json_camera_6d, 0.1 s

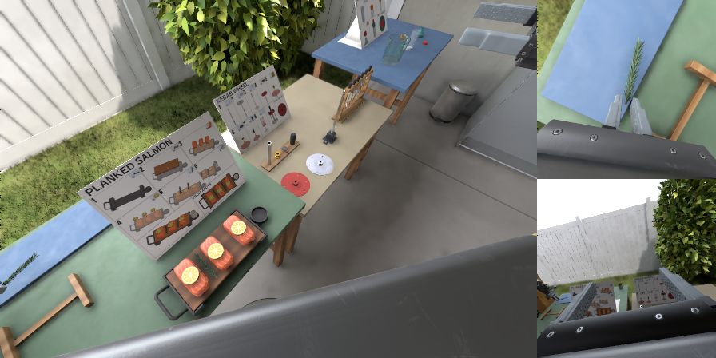R 343 -255 356, -79 -45 41, 60 -67 44, 110. L -752 301 601, 13 33 93, 90 35 -25, 17. Base. Camera 727, 0 -58 -82
{"right": {"position": [0.343, -0.255, 0.356], "rotation": [-0.073, -0.591, -0.803, 0.604, -0.667, 0.436], "gripper": 0.110}, "left": {"position": [-0.752, 0.301, 0.601], "rotation": [0.410, -0.875, 0.256, 0.903, 0.351, -0.246], "gripper": 0.017}, "base": [0.000, 0.000, 0.000]}

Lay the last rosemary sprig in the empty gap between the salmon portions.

{"right": {"position": [0.343, -0.255, 0.355], "rotation": [-0.073, -0.591, -0.803, 0.604, -0.667, 0.436], "gripper": 0.110}, "left": {"position": [-0.729, 0.292, 0.586], "rotation": [0.340, -0.900, 0.273, 0.935, 0.291, -0.203], "gripper": 0.015}, "base": [0.000, 0.000, 0.000]}
